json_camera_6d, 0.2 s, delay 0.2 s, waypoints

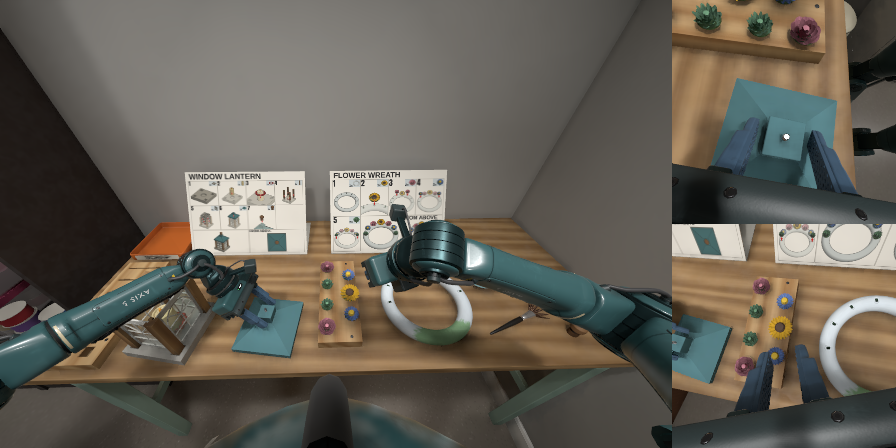R 88 103 482, -21 34 92, 93 -23 29, 25. L -180 227 577, 58 68 45, -11 61 -78, 52. Base. Head -1 38. Camera 605, 0 -79 -61
{"right": {"position": [0.088, 0.103, 0.482], "rotation": [-0.311, -0.913, 0.265, 0.928, -0.232, 0.292], "gripper": 0.025}, "left": {"position": [-0.180, 0.227, 0.577], "rotation": [0.804, -0.409, -0.431, -0.107, 0.614, -0.782], "gripper": 0.052}, "base": [0.000, 0.000, 0.000], "head": [-0.026, 0.662]}

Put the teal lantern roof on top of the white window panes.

{"right": {"position": [0.088, 0.104, 0.482], "rotation": [-0.316, -0.908, 0.275, 0.926, -0.233, 0.298], "gripper": 0.025}, "left": {"position": [-0.180, 0.228, 0.578], "rotation": [0.800, -0.417, -0.432, -0.105, 0.612, -0.784], "gripper": 0.051}, "base": [0.000, 0.000, 0.000], "head": [-0.028, 0.661]}
